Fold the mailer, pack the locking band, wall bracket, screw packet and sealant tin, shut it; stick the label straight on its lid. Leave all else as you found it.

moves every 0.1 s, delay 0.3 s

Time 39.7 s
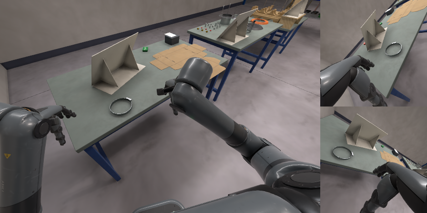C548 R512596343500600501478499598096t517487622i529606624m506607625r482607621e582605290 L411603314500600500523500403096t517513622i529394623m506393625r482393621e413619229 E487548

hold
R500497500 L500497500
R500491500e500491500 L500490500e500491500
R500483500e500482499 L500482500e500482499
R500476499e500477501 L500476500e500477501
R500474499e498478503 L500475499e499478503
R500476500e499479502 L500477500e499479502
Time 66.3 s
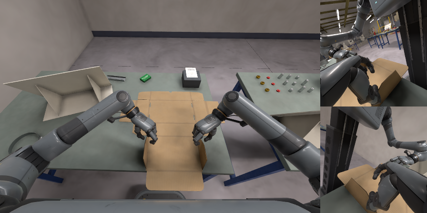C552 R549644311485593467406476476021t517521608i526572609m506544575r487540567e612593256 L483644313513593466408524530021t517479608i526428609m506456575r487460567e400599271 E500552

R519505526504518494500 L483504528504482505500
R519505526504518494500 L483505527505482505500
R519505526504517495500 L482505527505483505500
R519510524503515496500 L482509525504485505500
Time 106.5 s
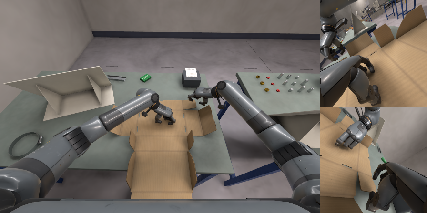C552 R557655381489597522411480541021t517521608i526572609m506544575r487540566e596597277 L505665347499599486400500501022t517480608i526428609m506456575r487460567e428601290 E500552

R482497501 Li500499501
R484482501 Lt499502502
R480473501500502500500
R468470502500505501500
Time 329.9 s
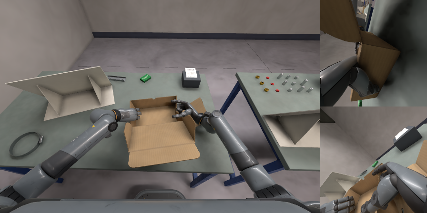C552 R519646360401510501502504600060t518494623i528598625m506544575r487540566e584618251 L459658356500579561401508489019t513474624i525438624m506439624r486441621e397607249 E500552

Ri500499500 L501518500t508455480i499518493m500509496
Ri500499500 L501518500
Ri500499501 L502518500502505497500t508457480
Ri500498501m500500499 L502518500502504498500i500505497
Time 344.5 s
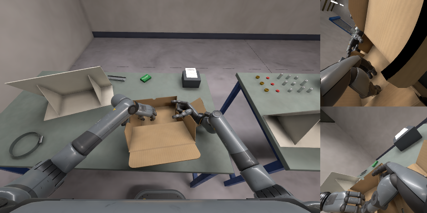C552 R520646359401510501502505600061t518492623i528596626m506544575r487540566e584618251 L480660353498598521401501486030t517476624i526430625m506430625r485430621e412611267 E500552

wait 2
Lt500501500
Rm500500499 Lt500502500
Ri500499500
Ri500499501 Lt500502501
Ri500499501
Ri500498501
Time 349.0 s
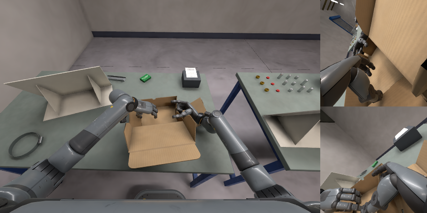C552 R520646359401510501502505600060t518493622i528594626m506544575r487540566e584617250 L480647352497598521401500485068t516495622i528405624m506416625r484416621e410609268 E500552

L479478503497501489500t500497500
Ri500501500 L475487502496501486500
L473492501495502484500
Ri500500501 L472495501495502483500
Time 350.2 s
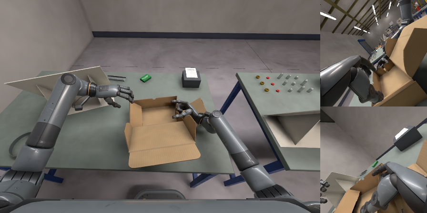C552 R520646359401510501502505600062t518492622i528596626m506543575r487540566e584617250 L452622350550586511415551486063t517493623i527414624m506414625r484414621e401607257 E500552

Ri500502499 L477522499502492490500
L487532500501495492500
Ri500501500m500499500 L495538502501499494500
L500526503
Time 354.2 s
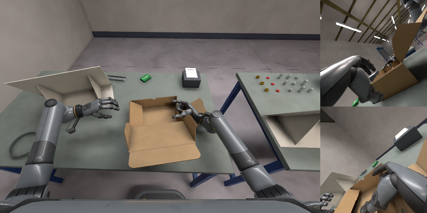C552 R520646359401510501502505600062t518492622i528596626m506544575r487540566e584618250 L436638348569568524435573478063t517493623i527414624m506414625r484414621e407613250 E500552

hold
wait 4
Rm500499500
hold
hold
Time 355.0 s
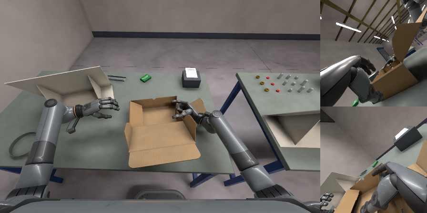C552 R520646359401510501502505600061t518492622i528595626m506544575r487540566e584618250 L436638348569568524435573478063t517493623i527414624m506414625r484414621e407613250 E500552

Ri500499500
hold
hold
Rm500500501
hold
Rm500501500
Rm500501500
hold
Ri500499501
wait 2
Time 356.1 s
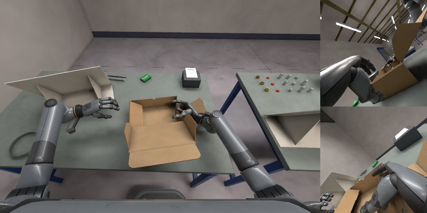C552 R520646359401510501502505600061t518492622i528594626m506544575r487540566e584618250 L436638348569568524435573478063t517493623i527414624m506414625r484414621e407613250 E500552

Ri500499500
hold
Ri500501499
Ri500502499
hold
Ri500502500m500500499
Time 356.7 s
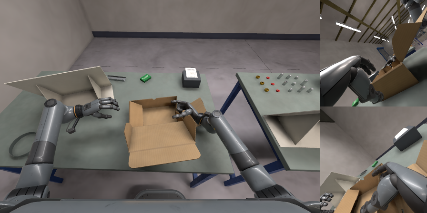C552 R520646359401510501502505600061t518492622i528594626m506544575r487540566e584617250 L436638348569568524435573478063t517493623i527414624m506414625r484414621e407613250 E500552

Rm500499499
hold
hold
hold
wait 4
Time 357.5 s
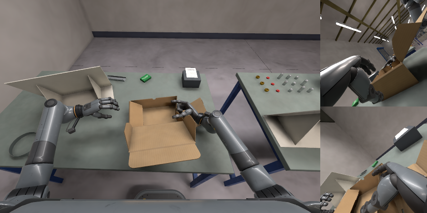C552 R520646359401510501502505600061t518492622i528595626m506543575r487540566e584617250 L436638348569568524435573478063t517493623i527414624m506414625r484414621e407613250 E500552

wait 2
Rm500501500
Ri500501500
hold
Rm500500501
L509503502501502500500
L530507503503509501500
L546509504504514504500
Ri500501499 L548509505504512508500
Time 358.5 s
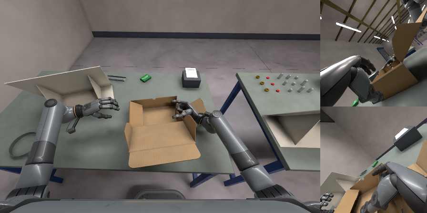C552 R520646359401510501502505600062t518492622i528596626m506544575r487540566e584617250 L438638347569568524435573479063t517493623i527414624m506414625r484414621e407613250 E500552

L540507505504506512500
L530507505504501515500
Ri500502500 L519507505503499517500
Ri500501500 L512508505502498518500
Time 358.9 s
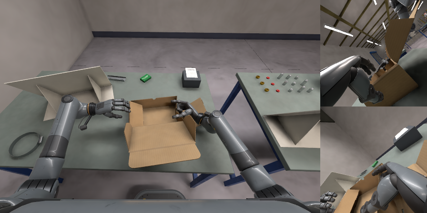C552 R519646359401510501502505600062t518492622i528596626m506544575r487540566e584617250 L454641348566573517427568494063t517493623i527414624m506414625r484414621e411614256 E500552

Rt487502498 L508508505502497519500
Ri500499500m500499499 L507509504502496519500
L506507503502497515500
L503504503501499508500
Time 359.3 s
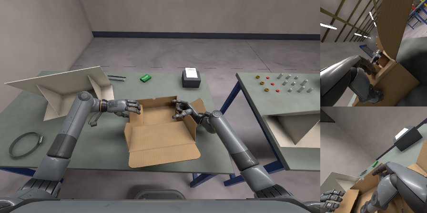C552 R520646359401510501502505600062t518492622i528597626m506544576r487540566e584618250 L462645350545587521412547495063t517493623i527414624m506414625r484414621e410614255 E500552

Ri500499501
hold
hold
Ri500499500
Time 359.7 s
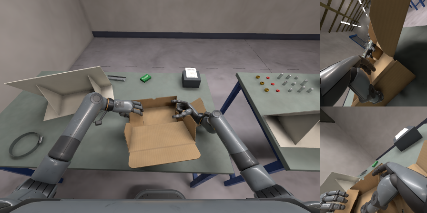C552 R520646359401510501502505600060t518493622i528595626m506543575r487540566e584617250 L463647350527593525405530493063t517493623i527414624m506414625r484414621e409613255 E500552

Rm500501500
Ri500501499 L501503502
Ri500502499
Ri500503499
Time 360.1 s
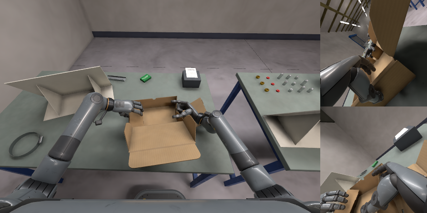C552 R520646359401510501502505600060t518493622i528595626m506543574r487540566e584617250 L463647350528593525405530493063t517493623i527414624m506414625r484414621e409613254 E500552

Rm500500501
Ri500501500
hold
hold
hold
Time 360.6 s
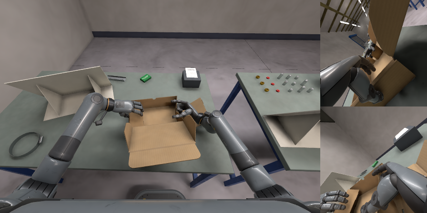C552 R520646359401510501502505600061t518493622i528596626m506544575r487540566e584617250 L463647350528593525405530493063t517493623i527414624m506414625r484414621e409613254 E500552

Ri500499500
hold
Rm500499500
hold
L500502502500499501500t500496500i500504500m500503500r500503500
Rm500500499 L500505502505498505500t500490500i499510500m500509500r501509500
Ri500500501 L501508503510497509500t500487500i499512500m500512500r501512500
Ri500499501 L501509504512497511500t500501500i499512500m500512500r501512500
L502509504513497510500t500501500i500504500m500505500r501506500
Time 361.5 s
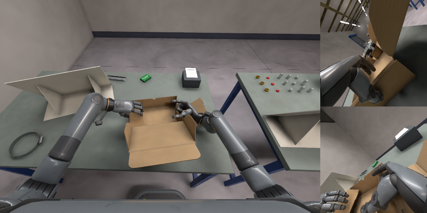C552 R520646359401510501502505600060t518493622i528595626m506543575r487540566e584617250 L463647350526593526404529493059t517491623i527416624m506415625r484415621e409614253 E500552

Ri500498500 L501509505514497509500t500493500i500501500m500498500
Ri500500499 L498509505515497508500t500493500
Ri500502499 L495511506515497508500t500491499i500503499m500500499r500501500
Ri500503499 L493514507513497508500t500493499i499506499m500503499r500504500
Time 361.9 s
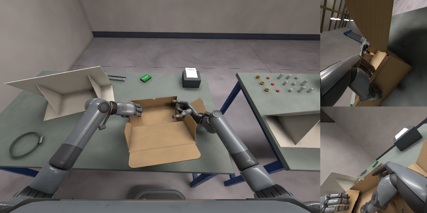C552 R520646359401510501502505600060t518493622i528595627m506543575r487540566e584617250 L462650351511589544401515492045t517488624i526427625m506427625r485428621e409615247 E500552

Rt486501499 L495514505507497505500t501494499m500504499
Rm500501501 L498512503502499501500t501495500i500505500m500503500r500504500
L500512503t500494499i500505500m500504500r500503500
L501512503500501499500t500494499i500505500m500504500r500503500
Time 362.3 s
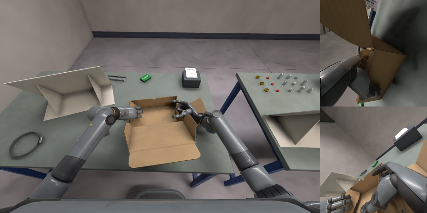C552 R520646359401510501502505600060t518493622i528596626m506543575r487540566e584618250 L460654354499579562401506490035t517478623i526428624m506426624r485430621e411617241 E500552

L501509502500502498500t500493499i500506499m500504500r500503500
R500502503500500500500i500499500 L500502503500500500500t501492499i500506499m500504500r500503500
R500502503 Lt501490498m500504500r500503500
L501502503500500500500t501489498i499506499m500504500r500503500
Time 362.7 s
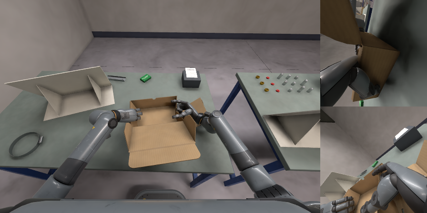C552 R520646359401510501502505600062t518492623i528597625m506544575r487540566e584618251 L460657354500578562401507491026t517474622i525433624m506431624r486434621e410617241 E500552

Rt495501499i500499501m500500499 Lt501487497i500506499m500504499r500503500
Rt497501499i500499501 L501502501t501486497i500506499m500504499r500503500
Rt498501500i500498501m500499499 Li500506498r500503500
Rt499500500i500498500 Lt501491498i500503500m500501500
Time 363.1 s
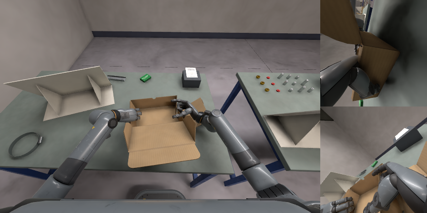C552 R520645359401512501502506600061t510493622i528596626m506544575r487540566e586617250 L459657354498579562401506490019t517471623i525437624m506436624r486438621e411617240 E500552

Rt499500500i500499500 Lt501495499i500500501m500499501
Rt499500500 Lt501498500i500498501m500498501
Rt500500499i500501500 L502509501501503497500t500499500
R500505499500500501500t501500500 L502516500502506494500t500499500i500498500
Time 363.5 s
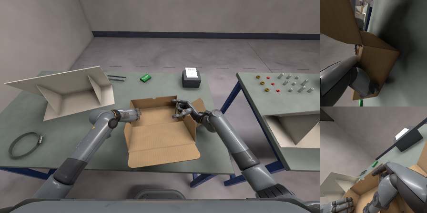C552 R519645359401511501502505600060t513493622i528595626m506544574r487540566e585617250 L459657354498579562401506489015t517470623i525440624m506439623r486441621e411617240 E500552

L501517499501505495500t500498500m500499501
Rt500499500 L499517500t501496499
Ri500500499m500500501 Lm500499500
Lt502495499
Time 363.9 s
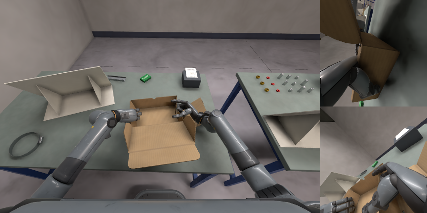C552 R519645359401511501502505600061t516493622i528596626m506543574r487540566e584617251 L460658354504578563401510493023t516476624i525437624m506437624r486441621e409616242 E500552

R500504501t499500500
Ri500501500m500501500
Ri500500501 Lt502496500
Ri500499501
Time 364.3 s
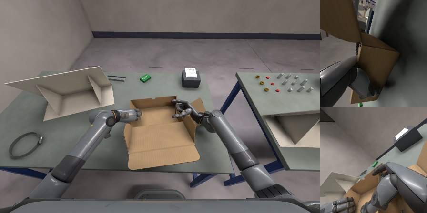C552 R519645359401511501502505600061t517492622i528596625m506543575r487540566e584617251 L460658354504579561401510493025t515478624i525436624m506436624r486441621e409616242 E500552

Ri500497501
hold
hold
hold
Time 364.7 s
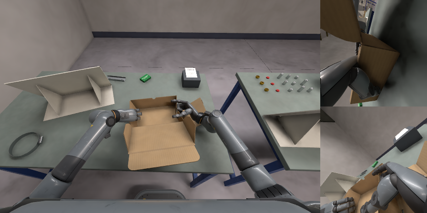C552 R519645359401511501502505600062t518492622i528597626m506544575r487540566e584617251 L460658354504579561401510493026t515478624i525436624m506436624r486441621e409616242 E500552

Rt498500500i500499500
hold
hold
hold
Rt498501500m500499500
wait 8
Rm500501500
hold
hold
hold
hold
hold
Rt497500499
hold
Rt497500500
Rm500499500
hold
hold
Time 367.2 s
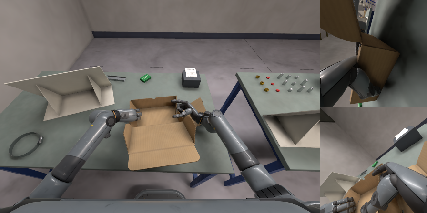C552 R519645359401511501502505600061t517492622i528596626m506544575r487540566e584617251 L460658354504579561401510493026t515478624i525436624m506436624r486441621e409616242 E500552

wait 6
Rm500501500
Rt498500500
hold
hold
R499506501 L498516500t502494499
R499508501 L497518500t502488498i500504499m500502500
R499510501 L497519500t503481496i499508498m500504499
R499511502m500499500 L496520500t503476494i499510497m500505498
L496520500503502499500
L497520500503502500500t504477494i499507498m500502499r500501500
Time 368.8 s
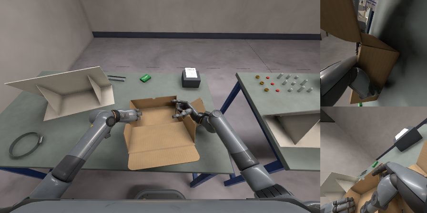C552 R519646360401511501502505600062t518492622i528596626m506544575r487540566e583618251 L460658355504579561401510493024t515477624i525437624m506437624r486441621e409616243 E500552

Rt495501499 L497520500504502500500
L498519500504502500500
Rt494501500 L498519500503502501500
R500510501t494502500 L498519500503501502500
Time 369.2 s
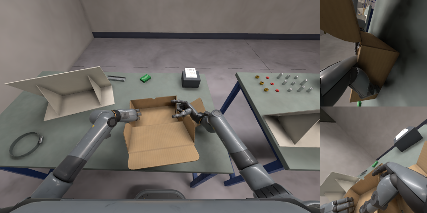C552 R519646360401511501502504600062t520491622i528595626m506543575r487540566e583618252 L459659355500580560401507490015t514473623i524443623m506441622r486441621e410616243 E500552

Rm500501500 L499519500503500502500
Rt494502500 L499519500503500503500t504480494i499508497m500503500r500501500
Rt493501500 L499519500503499504500r500503500
L498519500503498504500i499509497
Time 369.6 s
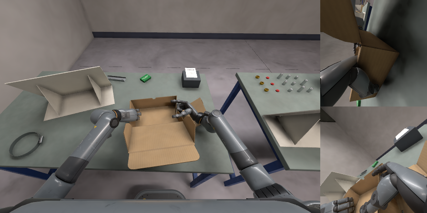C552 R519646360401511501502504600061t519492622i528595626m506543575r487540566e584618252 L459659355495580560401504487014t515471623i525441624m506441622r486442621e411617242 E500552

Ri500501500 Lr500504499
Rt493499499
hold
hold
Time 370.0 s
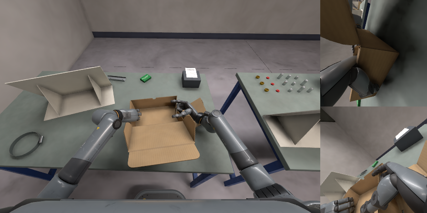C552 R519646360401511501502504600059t518494623i528594626m506544575r487540566e584618251 L459659355491579560401500485013t514470623i525441623m506442623r487443622e413618242 E500552

Rt494500499i500501499
Ri500502500
Rt494501500
Ri500502500
Ri500501499
Rt494500499i500502499
Rt494499499i500503499
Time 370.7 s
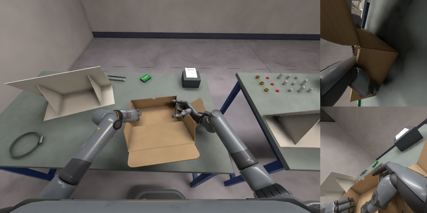C552 R519646360401511501502504600061t518493623i528596626m506544575r487540566e584617252 L459659355491579560401500486013t514471623i525441623m506442623r487443621e413618242 E500552

hold
hold
Rm500499500
Rt495500499
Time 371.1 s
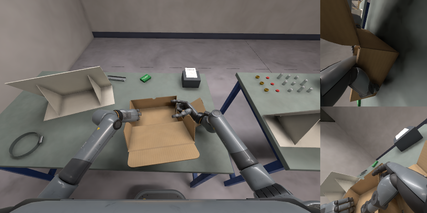C552 R519646360401511501502504600061t517493623i528597626m506544575r487540566e584617252 L459659355491579560401500486013t514471623i525441623m506442623r487443621e413618242 E500552

hold
hold
Rt495499499
hold
Ri500501500
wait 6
Ri500502499
hold
hold
hold
Ri500501500m500501500
hold
hold
Ri500501500
Rt496499500i500499500
hold
hold
Ri500501500
hold
Rm500499500
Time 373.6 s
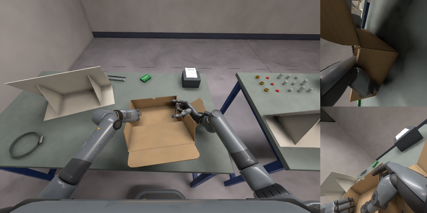C552 R519646360401511501502504600060t518493623i528596626m506544575r487540566e584618252 L459659355491579560401500486013t514471623i525441623m506442623r487443621e413618242 E500552

hold
hold
Rt495499499
hold
hold
Rm500501500
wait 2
Lt506469488i499515495m500506498r500505498
Lt507463483i498519492m500508497r500506498
Ri500501500 L497519499t507461482i498520492m500509497r501506497
Rm500499500 L497519499502499503500
L497519500502499503500r500506498
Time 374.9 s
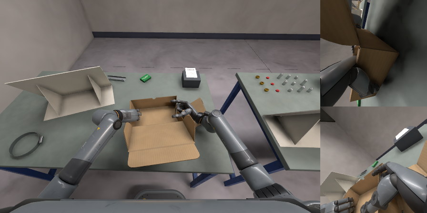C552 R519646360401511501502504600060t518493622i528595626m506544575r487540566e584618252 L459659355491579560401500486012t514470623i525442623m506442623r487444621e413618242 E500552

Ri500502499 L498519500502499502500r500504498
hold
L499519500503501501500
Rm500501500
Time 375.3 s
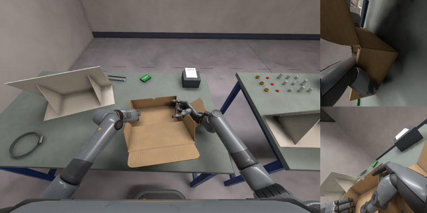C552 R519646360401511501502504600060t518493622i528596626m506543575r487540566e584618252 L458659354488580559401497483005t514467623i524447622m506446622r487446621e414619242 E500552

hold
Rt494500499i500502500
R501510501
Ri500501500
hold
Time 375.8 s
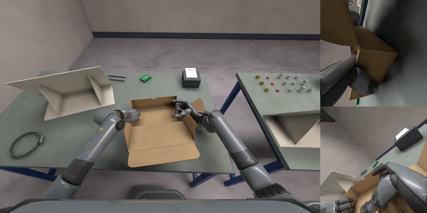C552 R519646360401511501502504600060t518493622i528595626m506544575r487540566e584618252 L458659354486580558402496482004t513466622i524447622m506446622r487446620e415619242 E500552

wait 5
Ri500502499
hold
Ri500503499
hold
Ri500503500
Ri500502500
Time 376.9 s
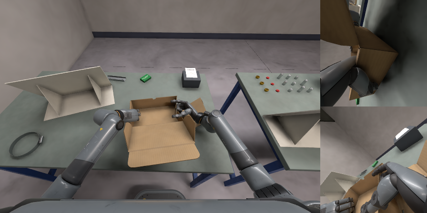C552 R519646360401511501502505600059t518494622i528595626m506544575r487540566e584617252 L458659354486580558402496482004t513466622i524447622m506446622r487446620e415619242 E500552

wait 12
Ri500502499
Rt493499499
hold
Ri500503500
hold
Ri500502500
hold
hold
hold
hold
hold
Ri500502499
hold
Ri500503499
hold
Ri500503500
Ri500502500
Lt508467485i499513494
L499519500503502499500t507473489i499510496m500502499r500502499
L499520500503503497500t506478492i499507497m500501499
L499520500504504496500t506481494i500505498m500501500r500501500
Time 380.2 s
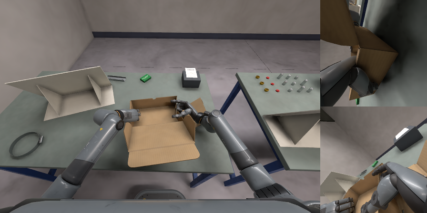C552 R519646360401511501502505600060t518494622i528596626m506544575r487540566e584617252 L458659354486580558402496482004t513466622i524447622m506446622r487446620e415619242 E500552

L499521500504505496500t506483494i500504498m500499500
Ri500502499 L499522500503503499500t505484495i500502499
L499522500503501502500t505484495
L499521500503502502500t505485496i500501500m500499501
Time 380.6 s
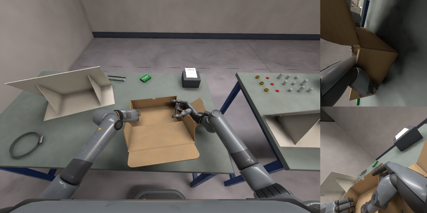C552 R519646360401511501502505600060t518494622i528596626m506544575r487540566e584617252 L458659355490580559401499484006t513469623i524448622m506446622r487446620e413618242 E500552

Rm500499500 L499521500503502501500t505487497
hold
Ri500502500
Lt505488497
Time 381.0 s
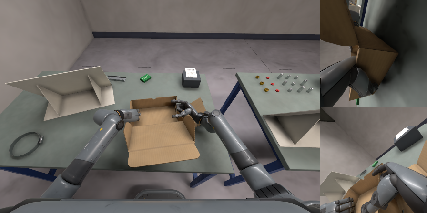C552 R519646360401511501502505600059t518494622i528595626m506544575r487540566e584617252 L458660355486580559402496482006t513468623i524446623m506444623r487446621e415619242 E500552

Ri500501500
hold
Li500501499
Rt494499500
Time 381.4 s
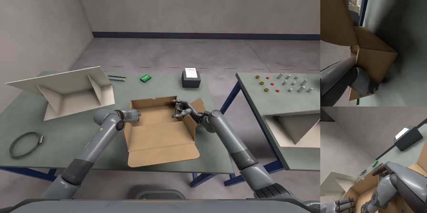C552 R519646360401511501502505600059t518494622i528596626m506543575r487540566e584617252 L458660355486580559402496483007t513468623i524446623m506444623r487446621e415619242 E500552

hold
hold
Rt494500499
hold
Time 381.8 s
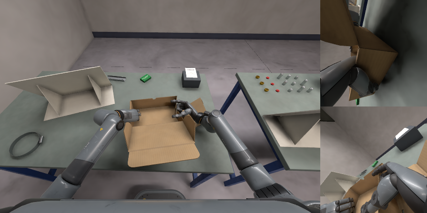C552 R519646360401511501502505600060t518493623i528595626m506543575r487540566e584617252 L458660355486580559402496483007t513468623i524446622m506444623r487446621e415619242 E500552

Rm500501500
L500520500503501500500
hold
hold
hold
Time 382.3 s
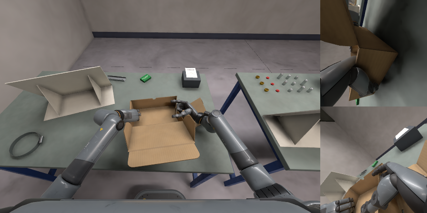C552 R519646360401511501502505600059t518494623i528595626m506544575r487540566e584617252 L458660355486580559402496482007t513468623i524446622m506444623r487446621e415619242 E500552

hold
L499520500
hold
hold
hold
